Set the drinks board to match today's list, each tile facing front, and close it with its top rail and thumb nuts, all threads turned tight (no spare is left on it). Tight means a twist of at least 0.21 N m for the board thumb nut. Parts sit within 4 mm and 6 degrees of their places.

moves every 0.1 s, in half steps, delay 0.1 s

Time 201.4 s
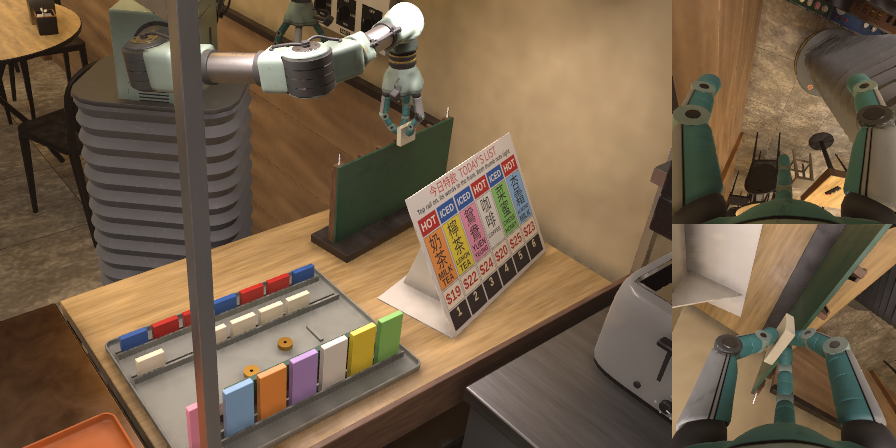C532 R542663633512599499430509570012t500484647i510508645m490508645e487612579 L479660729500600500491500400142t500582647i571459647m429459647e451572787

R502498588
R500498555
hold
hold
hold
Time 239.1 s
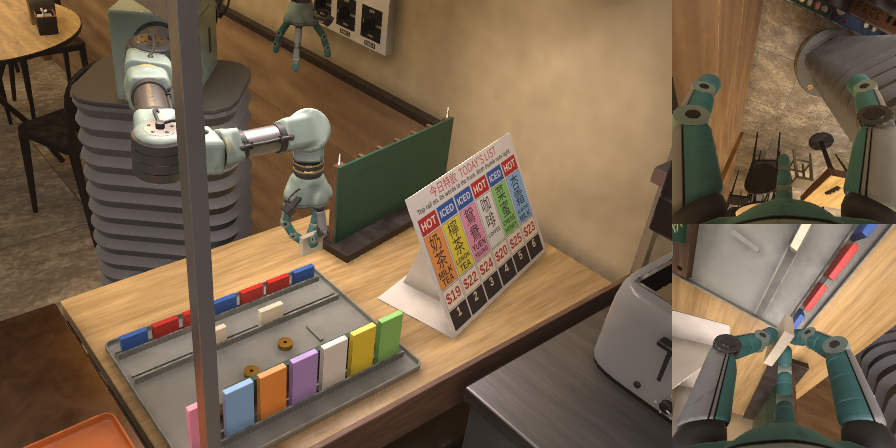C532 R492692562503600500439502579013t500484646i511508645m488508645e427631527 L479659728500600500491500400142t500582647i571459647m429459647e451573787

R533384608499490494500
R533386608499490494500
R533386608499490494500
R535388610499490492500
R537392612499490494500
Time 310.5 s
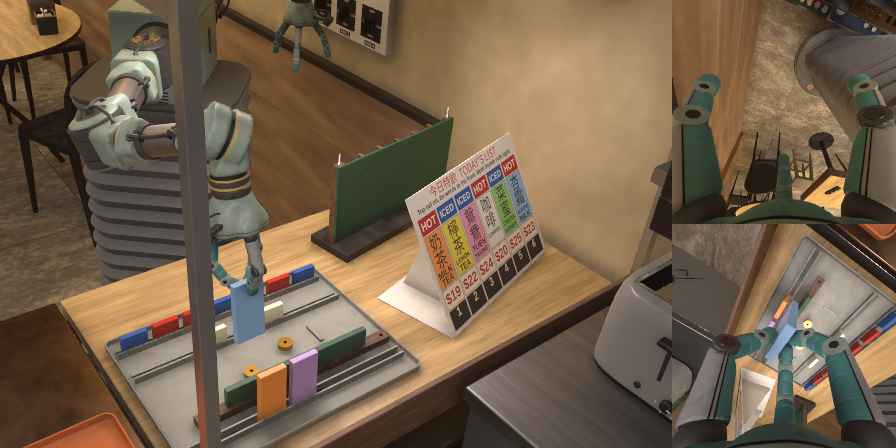C532 R469658478513598485441520578011t500483646i510507645m492507645e406623524 L479659728500600500491500400142t500582647i571459647m429459647e451573787

R537456643502496498500
R539466645504494499500
R538470647
R538470647504494499500e530488503
R538470647504494499500e540484505
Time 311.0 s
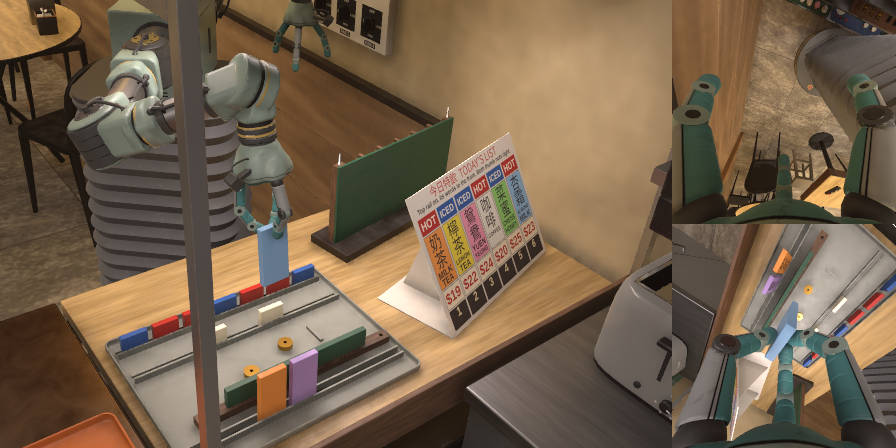C532 R477650504514598486439520577011t500483646i510507645m492507645e406623524 L479659728500600500491500400142t500582647i571459647m429459647e451573787

R538470647504494499500e548480507
R538470647504494499500
R538470647504494499500
R538468647502494498500
R538468647502494498500e578462518
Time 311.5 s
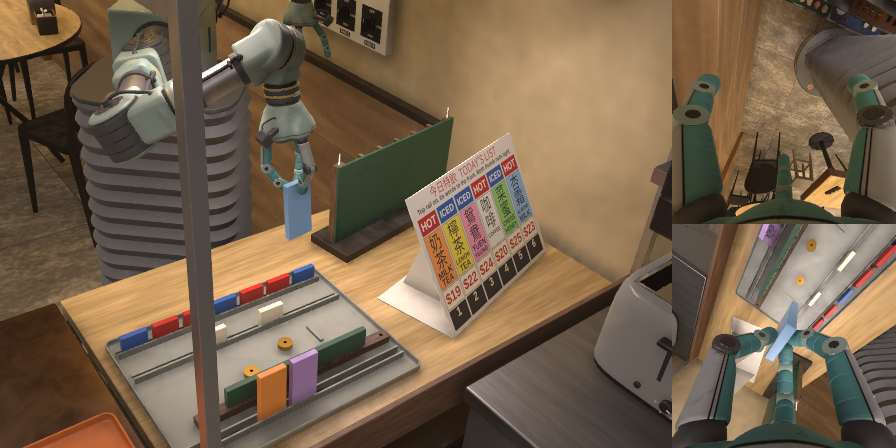C532 R486645532515598489436519575011t500483646i510507645m492507645e414620524 L479660728500600500491500400142t500582647i571459647m429459647e452573787

R538468647502494498500e585458524
R537468645504494499500e586456528
R537468645504494499500e593454535
R537470645
R539472645502496498500
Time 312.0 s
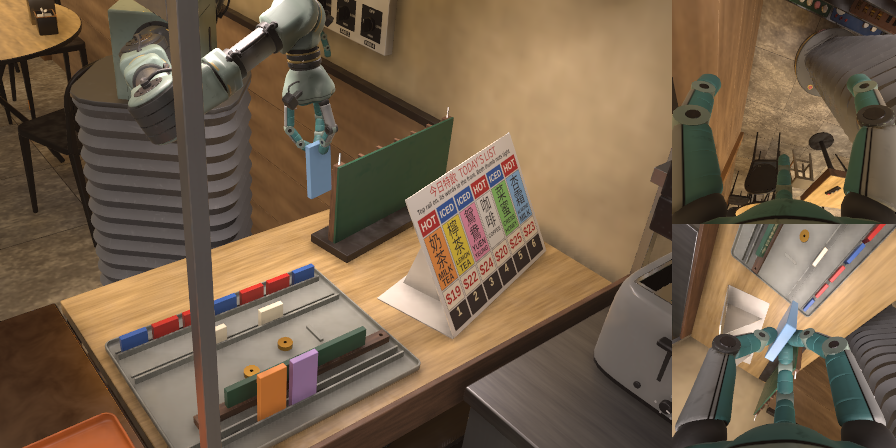C532 R493640557517598490434518573011t500483646i510507645m492507645e430613528 L479660728500600500491500400142t500582647i571459647m429459647e451573787

R538474647502496498500
R538478647502496498500
R538482647502496498500
R538486647502496498500e607468582
R538490647
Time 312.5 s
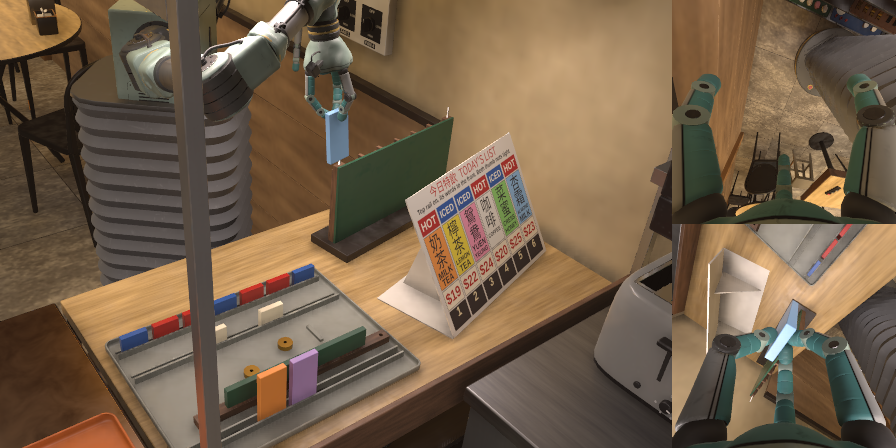C532 R502636584518598492432518571011t500483646i510507645m492507645e451606539 L479660728500600500491500400142t500582647i571459647m429459647e451573787

R537498643
R532524626502498500500
R525552600
R515568566
R506566536
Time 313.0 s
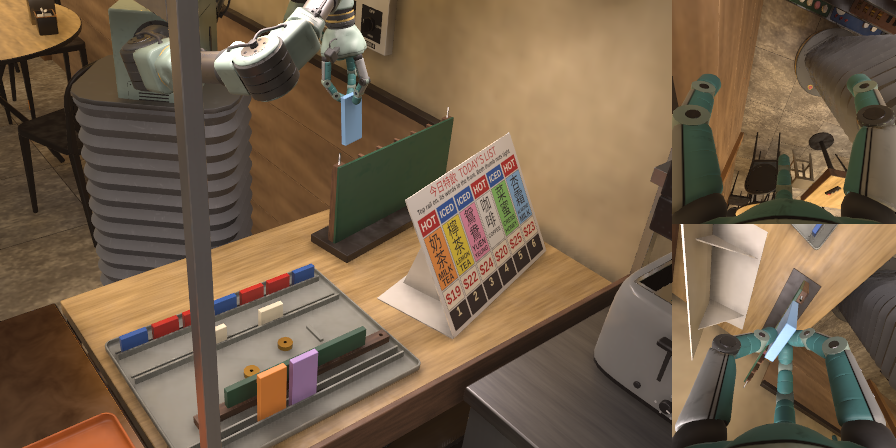C532 R510639611518598492431518570011t500483646i510507645m492507645e469603555 L479660729500600500491500400142t500582647i571459647m429459647e451573787

R501546514
hold
hold
hold
hold
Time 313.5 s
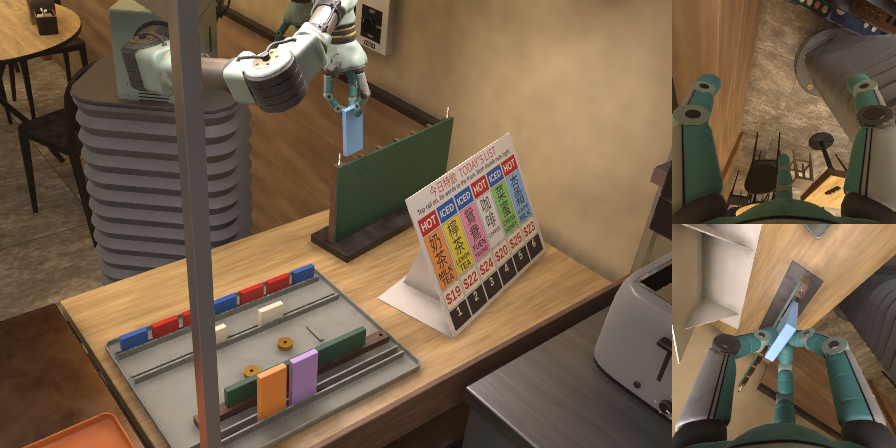C532 R511647614518598493431518570011t500483646i510507645m492507645e473609557 L479660729500600500491500400142t500582647i571459647m429459647e451573787

hold
hold
R497498495
R495498495
R495498495
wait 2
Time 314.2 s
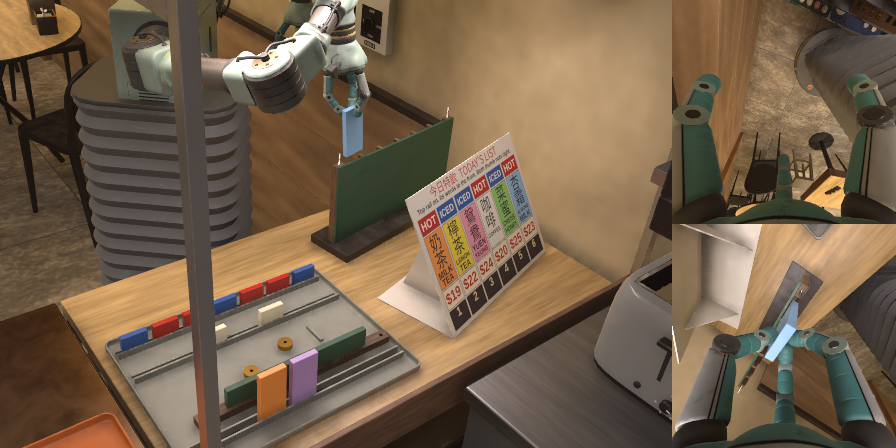C532 R511647614518598493431518570011t500483646i510507645m492507645e473610557 L479660729500600500491500400142t500582647i571459647m429459647e451573787

hold
R496512499502500498500
R496524497502498498500
R495526495
R493516493502498500500
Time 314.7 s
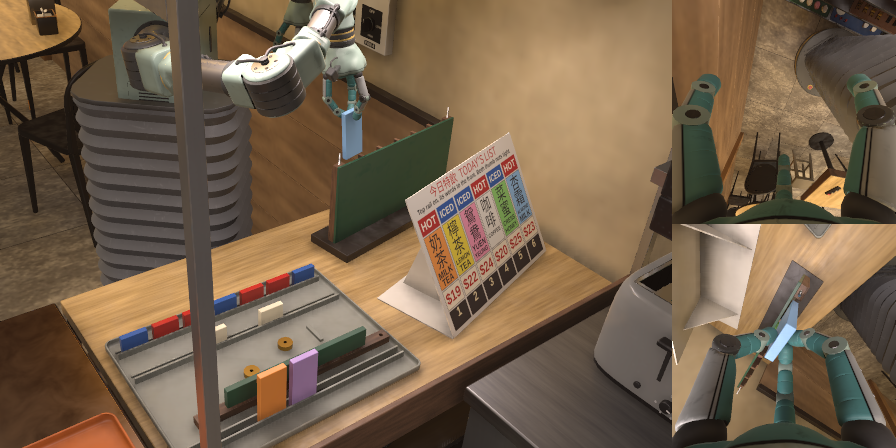C532 R510649614518598494431517570011t500483646i510507645m492507645e473611556 L479660729500600500491500400142t500582647i571459647m429459647e451573787

R494506491
R496502491
R499504496498500502500
R504510501495500503500
R507518505493500507500
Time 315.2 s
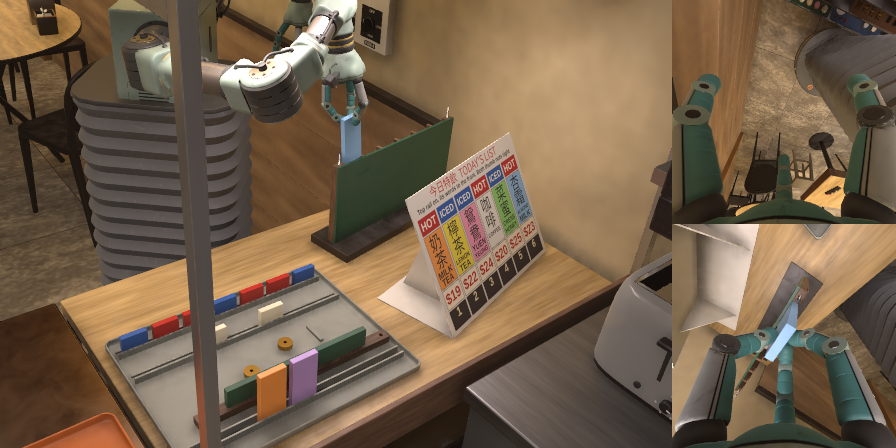C532 R510651613518598495430517570011t500483646i510507645m492507645e472613555 L479660729500600500491500400142t500582647i571459647m429459647e451573787

R510526510490500508500
R508542510494500509500
R507556507497500508500
R502568502
R498572500
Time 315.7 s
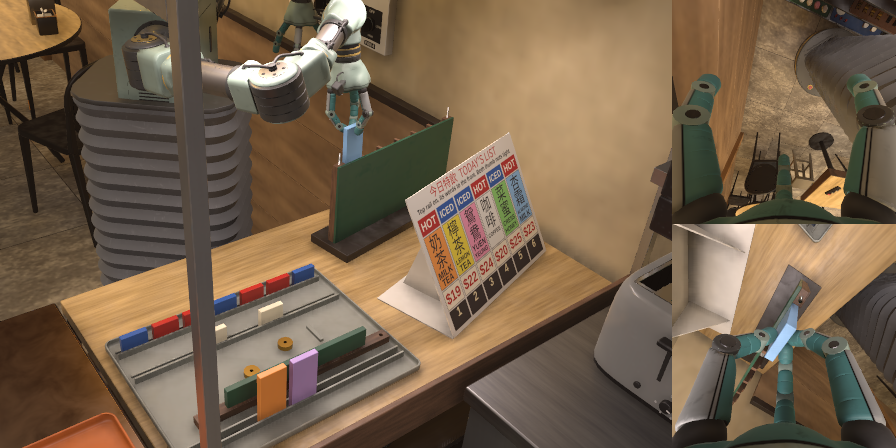C532 R512659614512599490429516569011t500483646i510507645m492507645e475615558 L479660729500600500491500400142t500582647i571459647m429459647e451573787

R496574497502500502500
R496570497
R498552500
R498530500
hold
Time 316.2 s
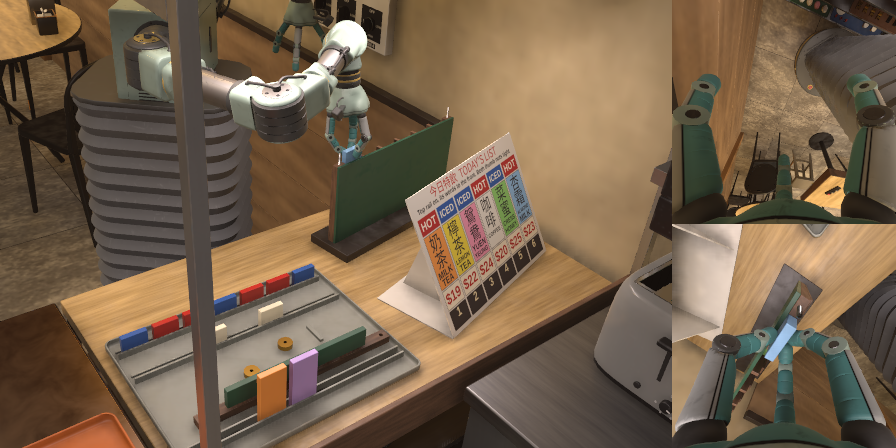C532 R512672614511599491429514569011t500483646i510507645m492507645e475624557 L479660729500600500491500400142t500582647i571459647m429459647e451573787

hold
R496498499
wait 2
Rt500503499i501499500m499498499
Rt500498500i506501501m493501501
Rt500496500i509503502m490503501
Rt500495500i509503501m490504501
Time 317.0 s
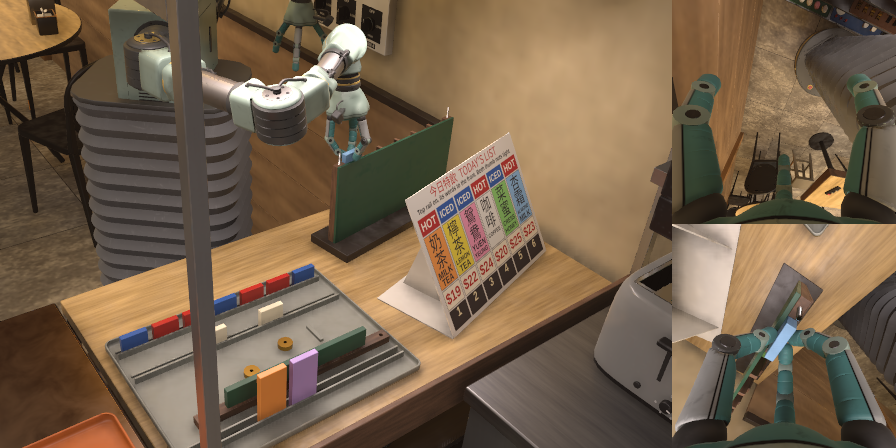C532 R512673614511599491429514569013t500482647i511508645m490508645e475625557 L479660729500600500491500400142t500582647i571459647m429459647e451573787

Ri506503501m493503501
Rt500499500m497502500
Ri501501500
R498494500t500499500
R498474500t500499500
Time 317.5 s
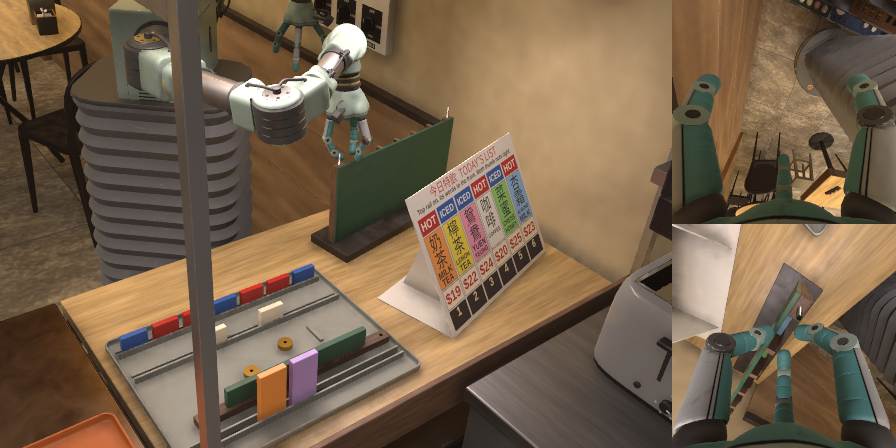C532 R512673614511599491429514569028t500478646i519511646m481511646e475625557 L479660729500600500491500400142t500582647i571459647m429459647e451573787

R496448497i501501500m499501500
R491418484500502500500
R479404468t500498500i502501500m498501500
R463422436502504502500
R447456411504506503500t500498500i502501500m498501500
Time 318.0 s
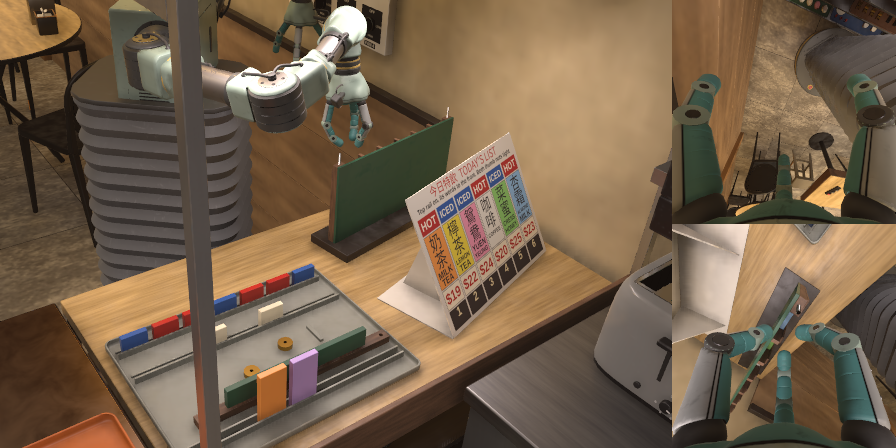C532 R511661612511599491430514570031t500476646i521512646m480512646e474619556 L479660729500600500491500400142t500582647i571459647m429459647e451573787

R440502392505508505500e414518413
R437536387505510505500t500498500i502501500m498501500e406542412
R442566392507510507500
R447586401507510507500t500499500
R453602414507510507500
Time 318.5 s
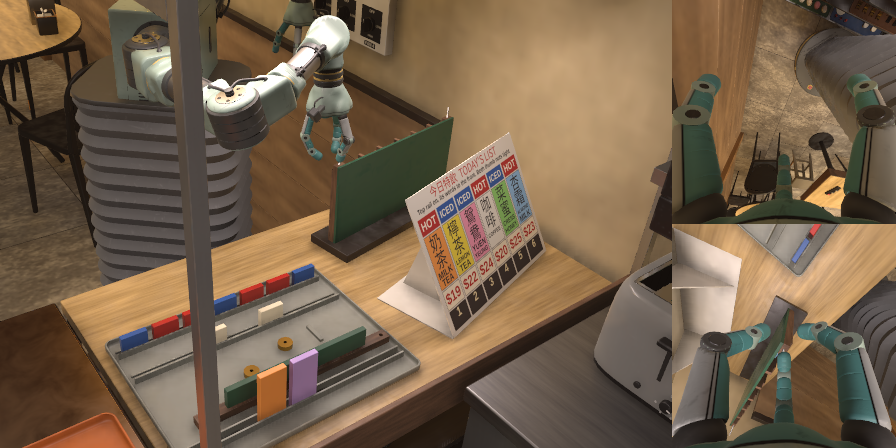C532 R500664592508600494433510574037t500473647i523513646m477513646e458621541 L479659728500600500491500400142t500582647i571459647m429459647e451573787

R455612425505512507500
R460618432505512507500
R463620436505512507500
R464624439505510505500
R466624441505508505500
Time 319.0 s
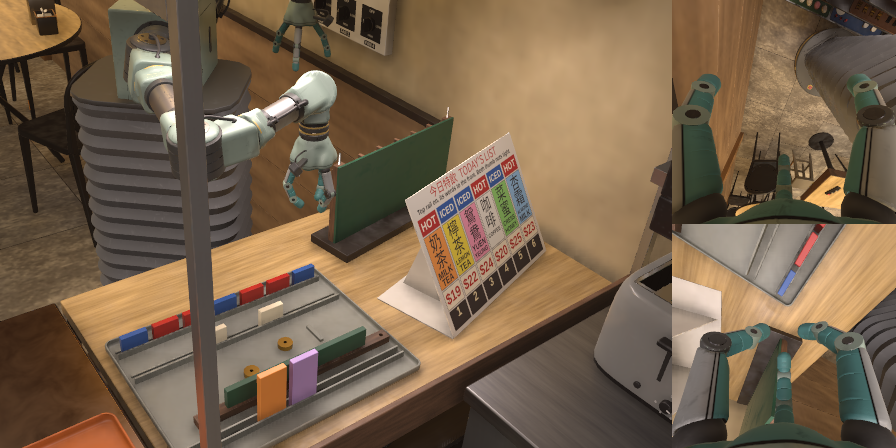C532 R492686578502600498439503579037t500473647i523513646m477513646e442632532 L479660728500600500491500400142t500582647i571459647m429459647e451573787

R469622448504506503500
R473614457
R481596472
R487574483
R493546493
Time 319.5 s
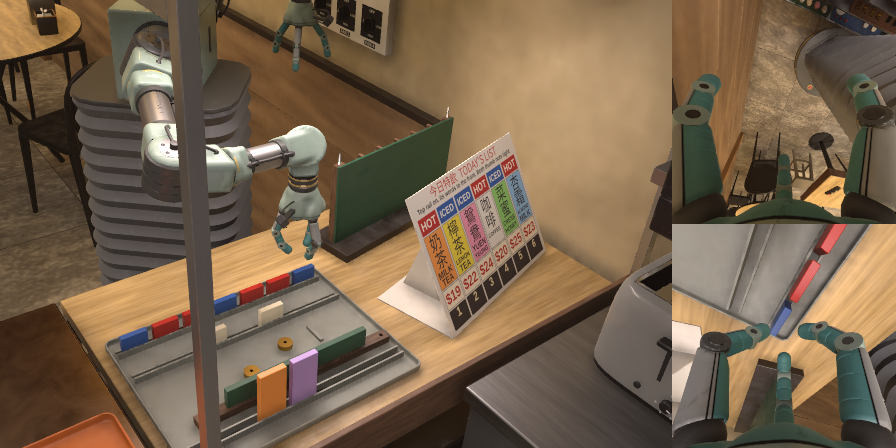C532 R487707570500600500441500581037t500473647i523513646m477513646e431640529 L479659728500600500491500400142t500582647i571459647m429459647e451573787

hold
hold
hold
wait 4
R497496504
hold
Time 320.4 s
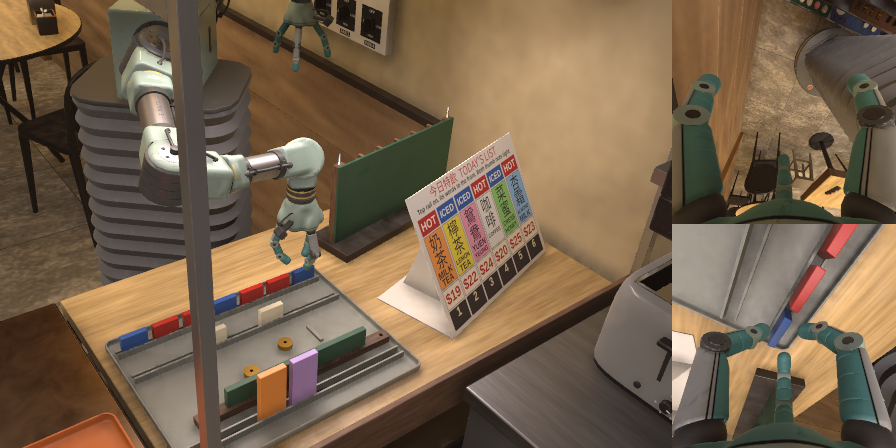C532 R487713569501600500441501581037t500473647i523513646m477513646e430642529 L479660728500600500491500400142t500582647i571459647m429459647e452573787

hold
hold
R500510502
R500522502
R500532502
R500536502
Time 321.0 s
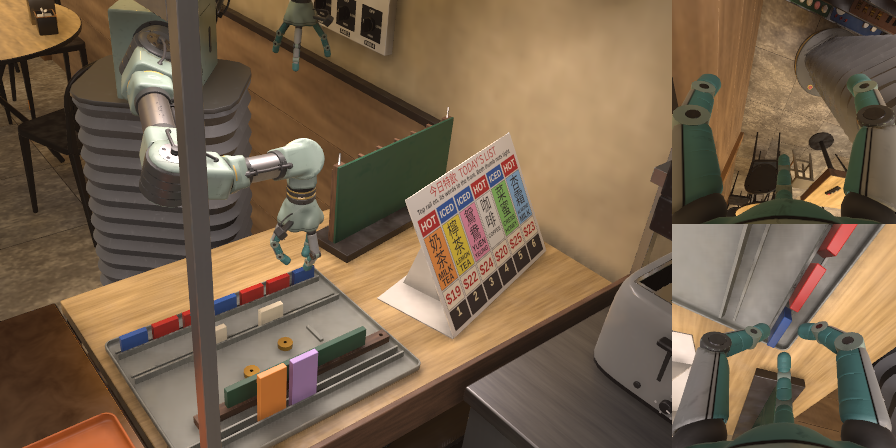C532 R487714569500600500441500581037t500473647i523513646m477513646e430643529 L479660728500600500491500400142t500582647i571459647m429459647e452573787

R497536504502498500500
R497534504
hold
R498512502
hold
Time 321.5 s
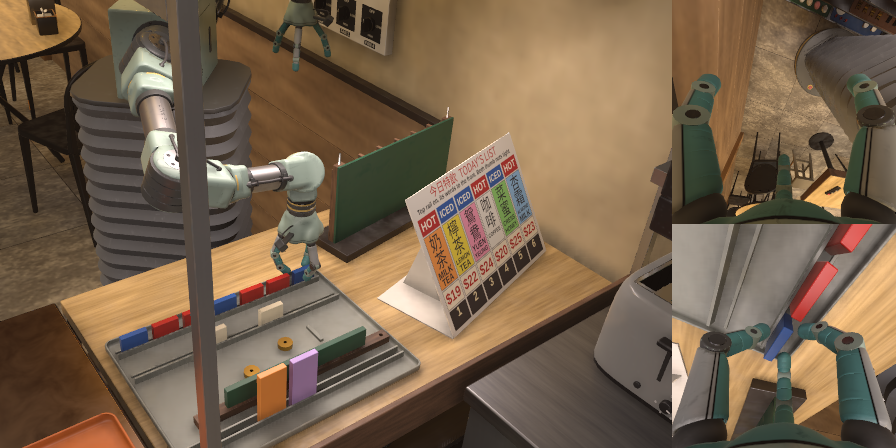C532 R487721570500600501441500581037t500473647i523513646m477513646e431646530 L479660728500600500491500400142t500582647i571459647m429459647e452573787

Rt500504500i497498500m503498500
Rt500512500i490494500m509494500
Rt500512500m509494500
Rt500505500m507496500
Rt500503498i496497498m504498498
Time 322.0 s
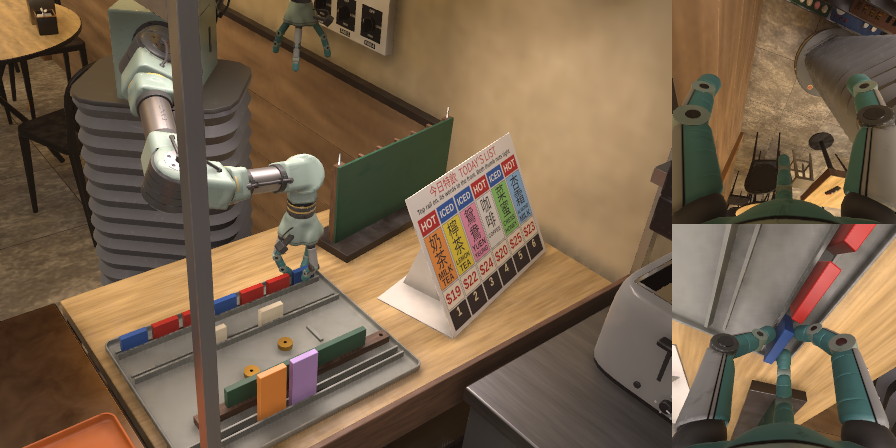C532 R487722570500600501441500581021t500483647i517510647m483510647e431646530 L479660728500600500491500400142t500582647i571459647m429459647e451573787

Rt500504497i496497497m505497497
Rt500507497i495497497m505497497
Ri497497498m503497499
Ri496497499m503497499
Ri497496499
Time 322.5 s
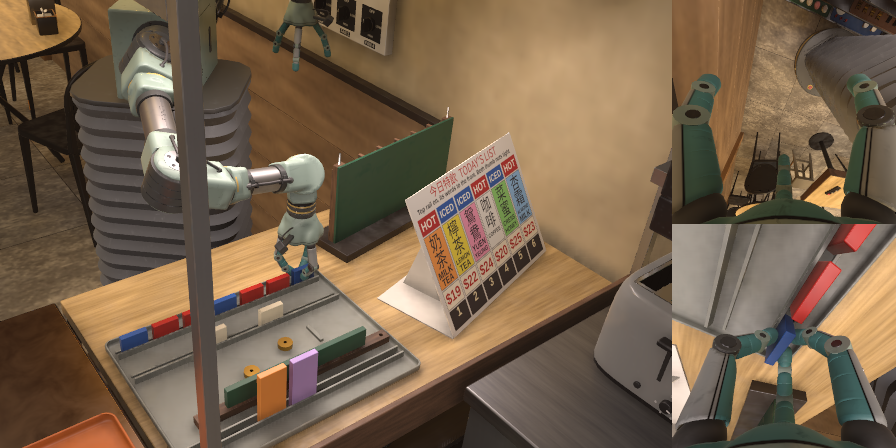C532 R487722570500600501441500581014t500484646i512508645m488508645e431646530 L479660728500600500491500400142t500582647i571459647m429459647e451573787

hold
hold
R498474500
R502448502
R514420511
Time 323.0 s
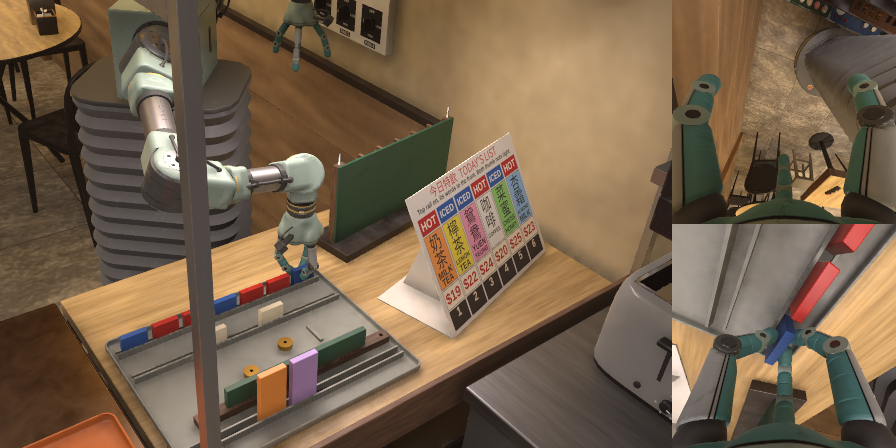C532 R487721569500600501441500581013t500484646i511508646m488508645e431646530 L479660728500600500491500400142t500582647i571459647m429459647e451573787

R531404522
R558404537
R580408551498498500500
R599416561498496498500
R606418566
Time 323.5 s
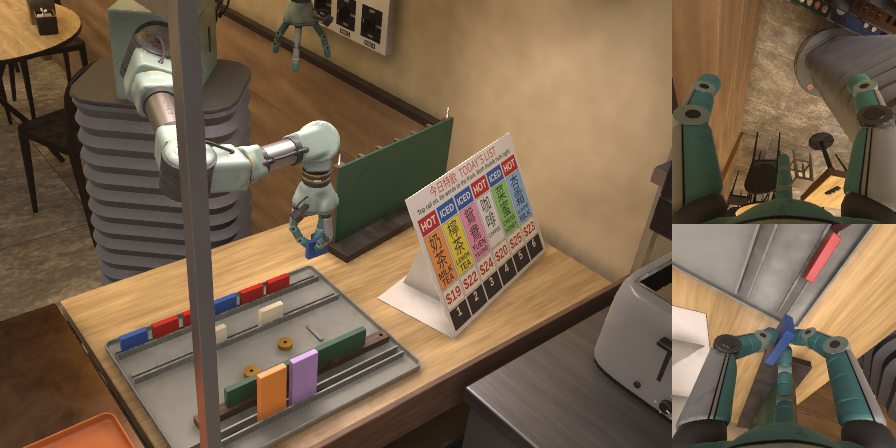C532 R496704575501600500440500580013t500484646i511508646m488508645e438642531 L479659728500600500491500400142t500582647i571459647m429459647e452573787

R608420568499494496500
R606418568499494496500
R606420568499494494500
R606420568499494494500
R606420568499492494500
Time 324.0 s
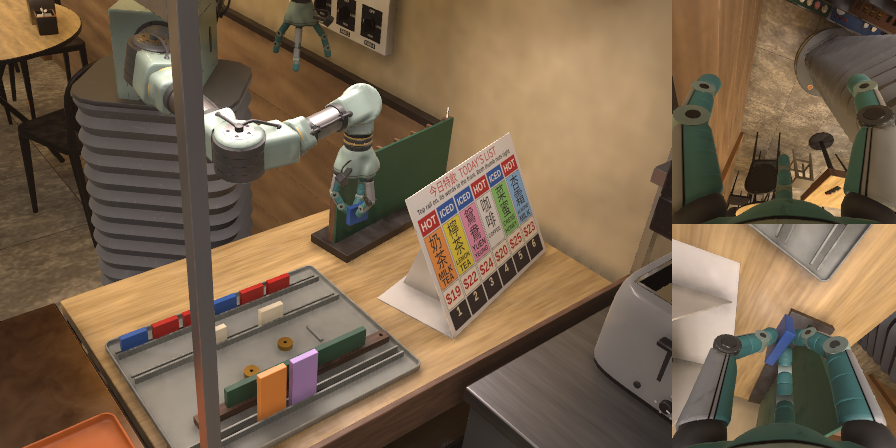C532 R517690587503600500438502578013t500484646i511508646m488508645e458637542 L479660729500600500491500400142t500582647i571459647m429459647e451573787

R606420568499492494500
R605422572499492494500
R601424579497494493500
R593428590497494493500
R585432601497494493500
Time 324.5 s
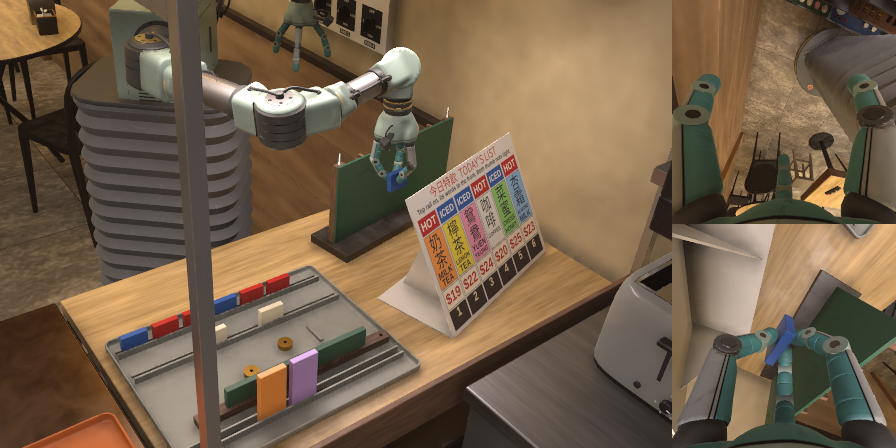C532 R538675600506600499434504575013t500484646i511508646m488508645e476628558 L479660729500600500491500400142t500582647i571459647m429459647e451573787

R573442613499492494500
R561450623499492494500
R545460632499494494500
R532470638499494494500
R519480644499496494500
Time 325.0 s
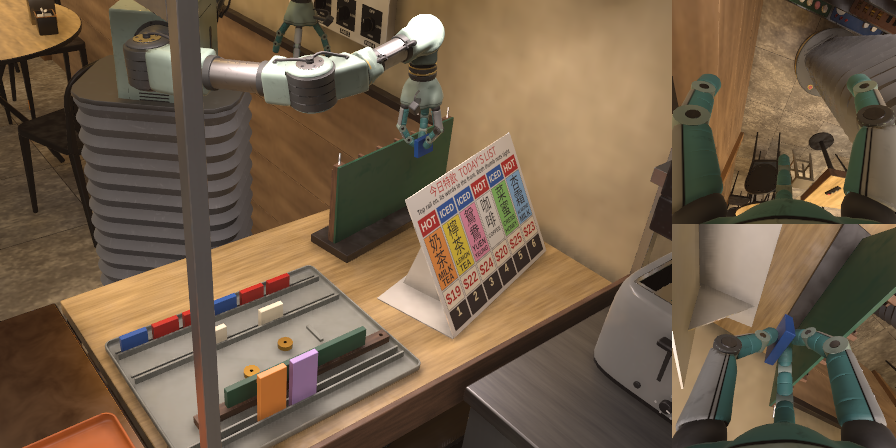C532 R551666620509600499431507572013t500484646i511508646m488508645e489619580 L479660729500600500491500400142t500582647i571459647m429459647e451573787

R508488646
R501492640501498496500
R495494629
R493496606
R494498580
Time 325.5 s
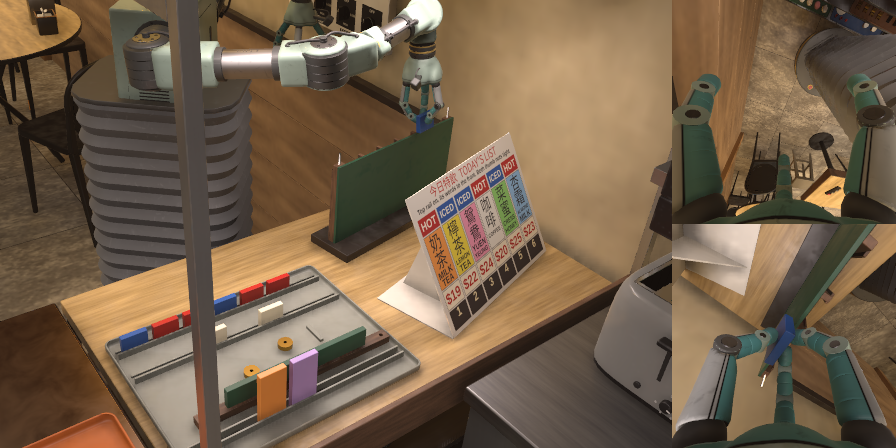C532 R555664649511599498430509571013t500484646i511508646m488508645e495617602 L479660729500600500491500400142t500582647i571459647m429459647e451573787

R495500550
hold
hold
hold
hold
hold
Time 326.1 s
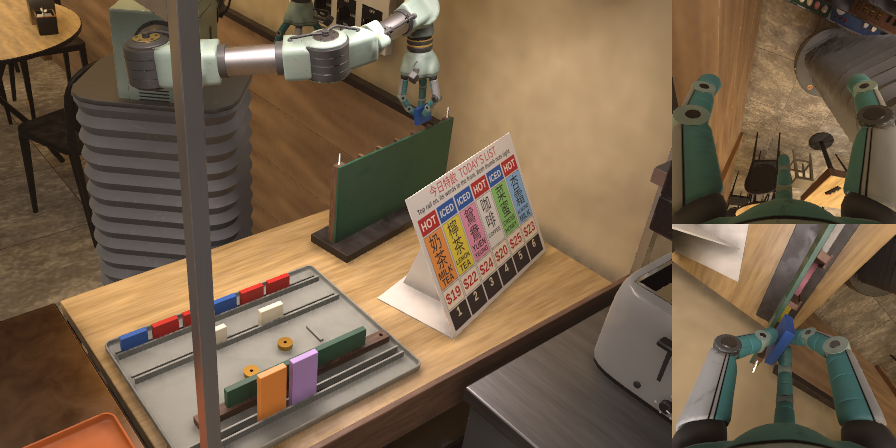C532 R554664658512599499430509571013t500484646i511508646m488508645e495617612 L479660729500600500491500400142t500582647i571459647m429459647e451573787

hold
hold
R495498495
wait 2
R495496495
hold
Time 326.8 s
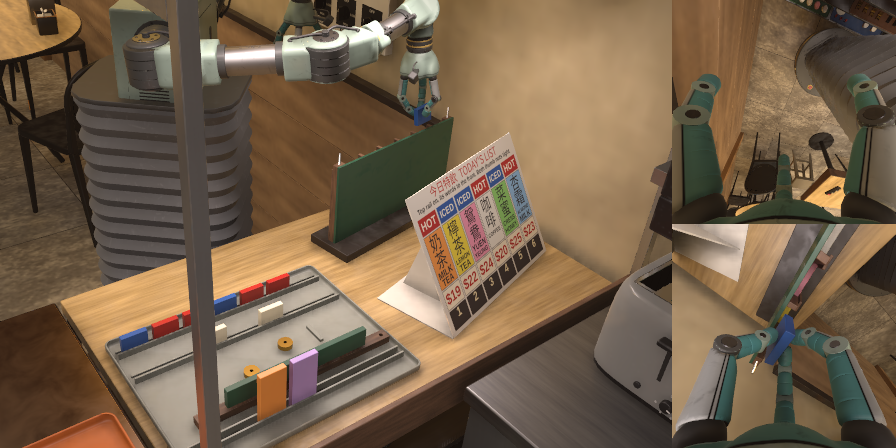C532 R554664658512599499430509571013t500484646i511508646m488508645e495617611 L479660729500600500491500400142t500582647i571459647m429459647e451573787

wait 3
R496500497504500501500
R496504497508500503500
R496514497
R497522495506500503500
R495522493
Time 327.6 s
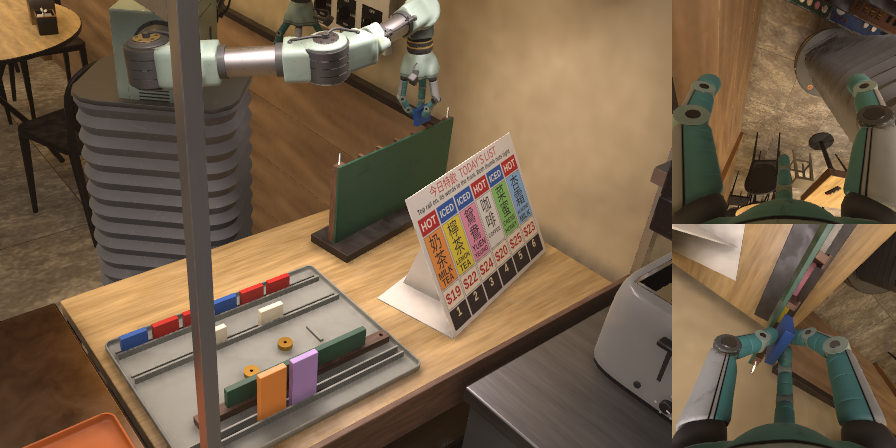C532 R554665658511599501430507571013t500484646i511508646m488508645e495618610 L479660729500600500491500400142t500582647i571459647m429459647e451573787

R493514493
R494506491
R494502491
R497504491500500502500
R499510496497500504500
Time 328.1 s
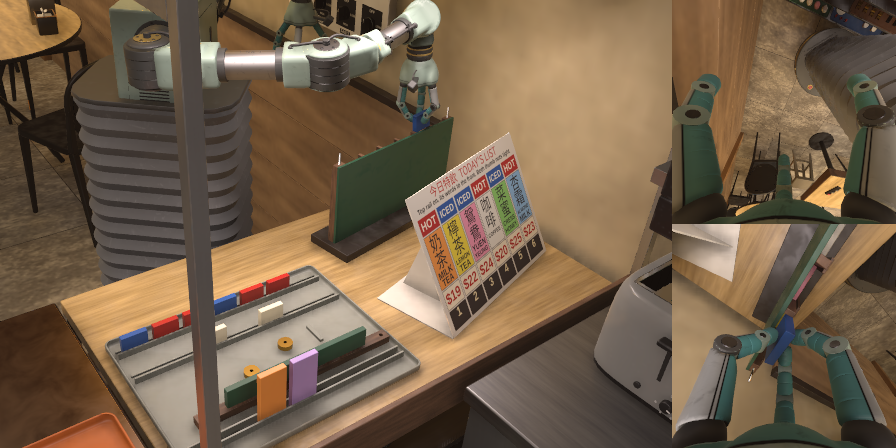C532 R554668657510599502430505571013t500484646i511508646m488508645e495620608 L479660729500600500491500400142t500582647i571459647m429459647e451573787

R502518498494500509500
R504522503494500511500
R504518501494500509500
R500508500
hold
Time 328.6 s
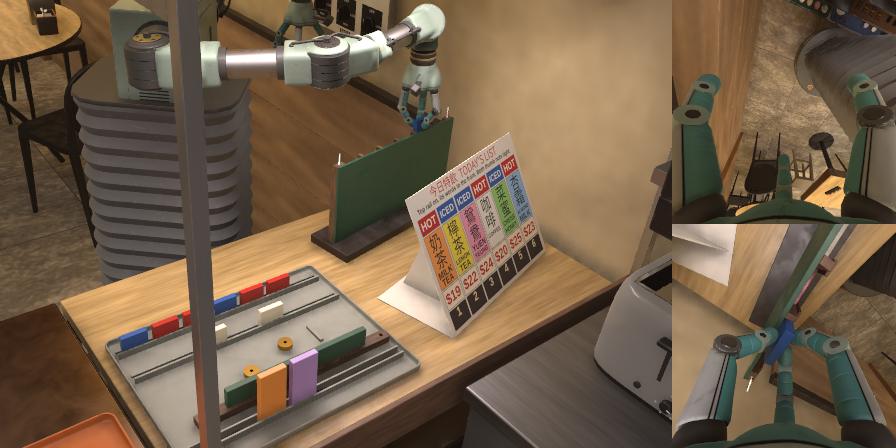C532 R555671657505600500429503571013t500484646i511508645m489508645e496620614 L479660729500600500491500400142t500582647i571459647m429459647e451573787

hold
hold
R496498497
Rt500504499i498497499m501498499
Rt500501500i499499500m500499500
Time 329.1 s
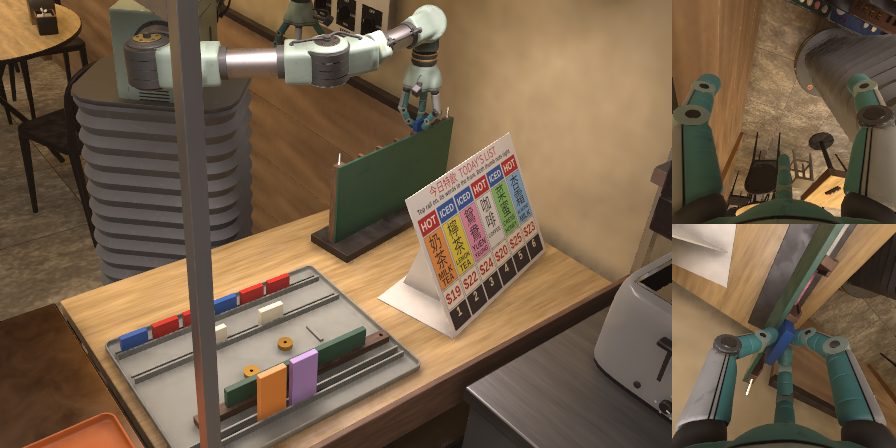C532 R555672657504600499429504571013t500484646i511508645m489508645e496620615 L479660729500600500491500400142t500582647i571459647m429459647e451573787

Rt500499500i501500500m499500500
Rt500498499i502501500m498501500
Rt500497499i504502500m497502500
Rt500497500i504502500m496502500
Ri504502500
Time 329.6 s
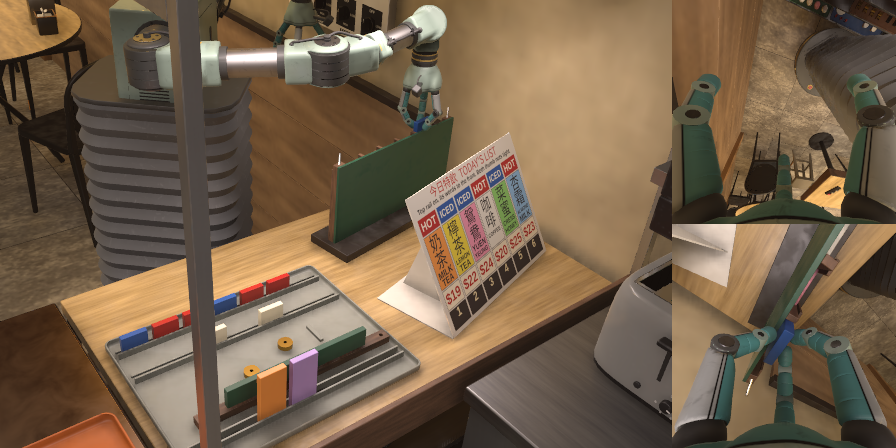C532 R555672657504600499429504571017t500481646i512509646m487509645e496620615 L479660729500600500491500400142t500582647i571459647m429459647e451573787

Ri504501501m496501501
R496492497t500498500i504501501m496501501
R495470495
R492448486i503501500m497501501
R484450452t500499500
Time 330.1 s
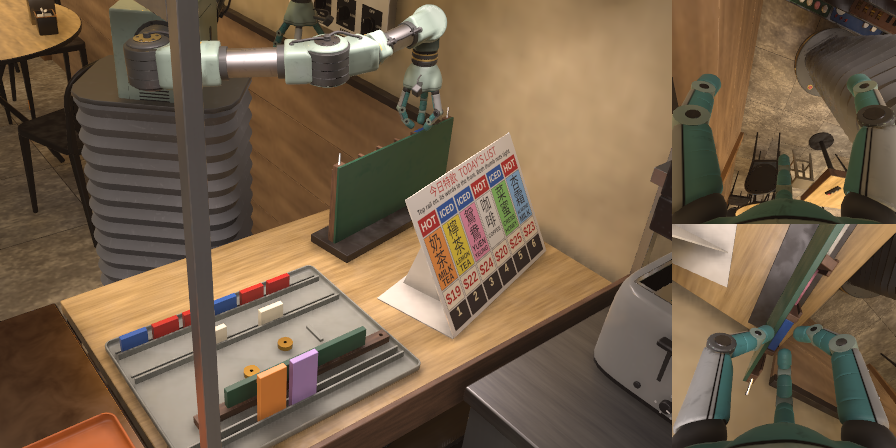C532 R555671657504600499429504571026t500478646i518511646m482511646e496620615 L479660729500600500491500400142t500582647i571459647m429459647e451573787

R475468412t500499500
R468498376
R463520357t500499500i501500500m498501500e483530359
R462534351502502502500t500499500
R460540348502504502500t500498500i502501500
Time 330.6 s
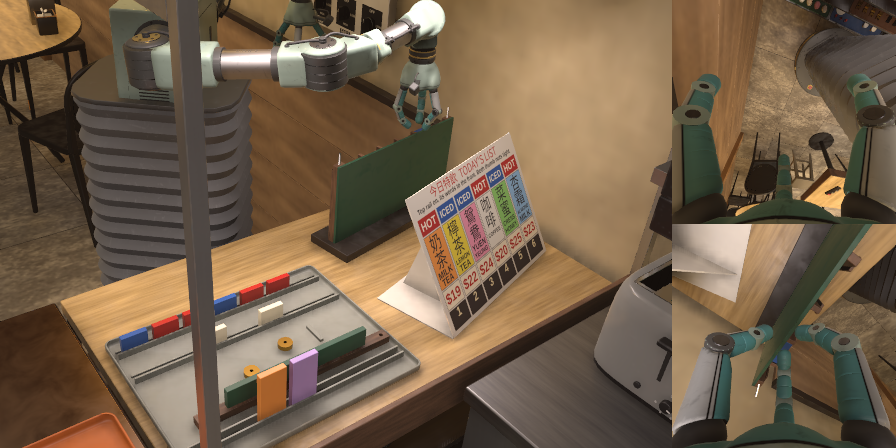C532 R551667642504600499429504571030t500477646i520512646m480512647e494618598 L479660729500600500491500400142t500582647i571459647m429459647e451573787

R458542352500504502500t500499500
R451542353500504502500t500499500m499500500
R443544357500506502500
R432544360500506502500t500499500i501500500m499501500
R423546366500506502500t500499500
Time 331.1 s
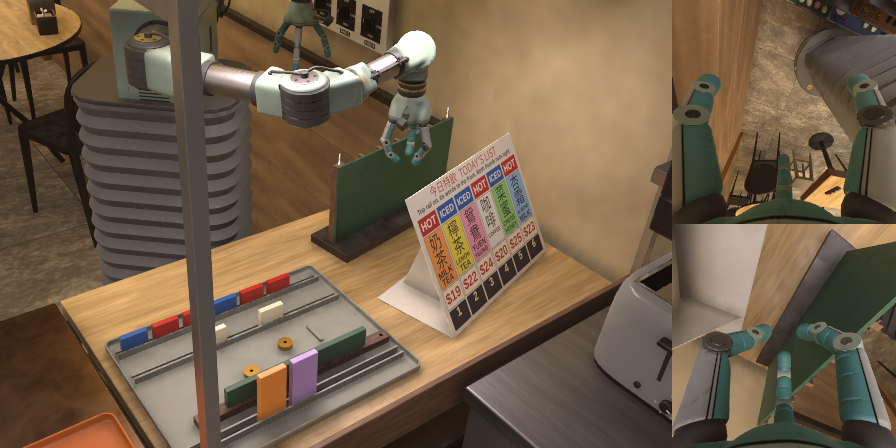C532 R543675614503600499431503572034t500475646i522513646m478512647e485625571 L479660729500600500491500400142t500582647i571459647m429459647e451573787

R411546372500506502500t500498500i501501500m499501500
R401546382502506502500t500499500
R392546391502506502500
R384546402502506502500
R376546408500506502500
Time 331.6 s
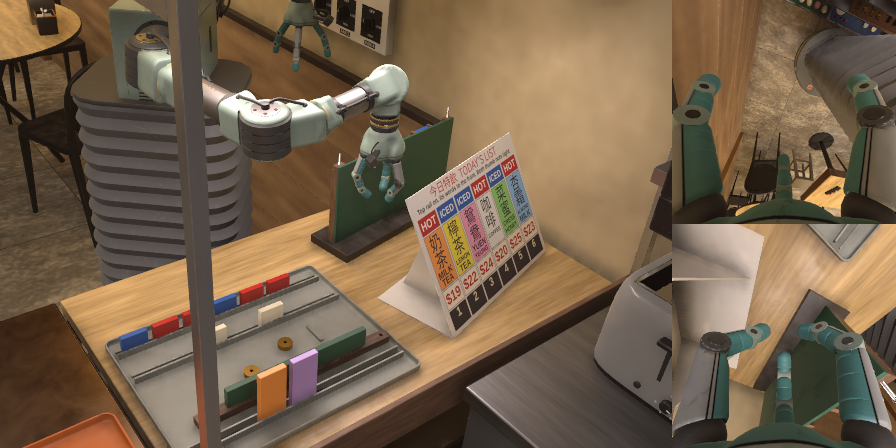C532 R528683592503600499434502575036t500474646i523513646m478513647e467631549 L479660729500600500491500400142t500582647i571459647m429459647e451573787

R371544414500506502500
R369544417500506502500
R368544419502506502500
R368544421502506502500
R368544421502506502500
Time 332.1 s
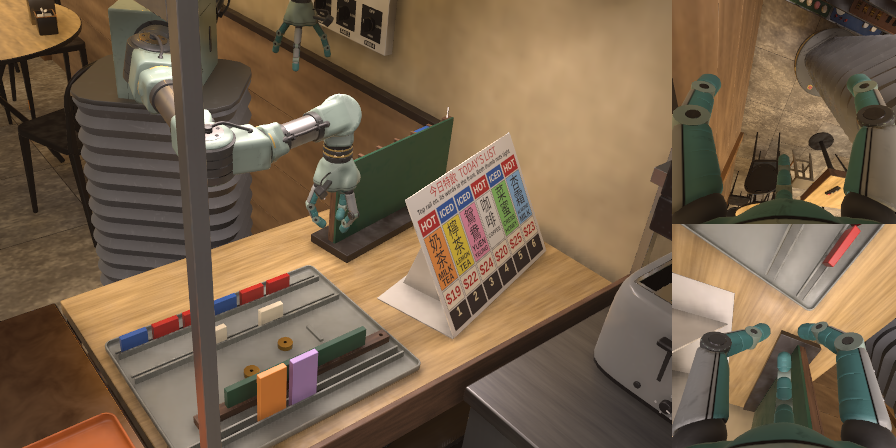C532 R502693573502600500437501578037t500474646i523514646m477513647e443635533 L479660728500600500491500400142t500582647i571459647m429459647e452573787

R368544421500506502500
R368544421
R368544421500504502500
R368544421500504502500
R370542422
